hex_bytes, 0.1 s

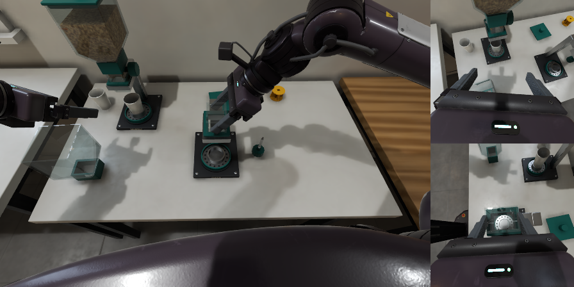R 3 362 311, -59 81 -1, -1 0 100, 66. L -331 321 306, 21 77 60, 95 0 -33, 110. Base. Camera 588, 0 84 54, 100 0 0

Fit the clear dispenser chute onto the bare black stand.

7EF8018158008008006E5800800800800800800000800800800
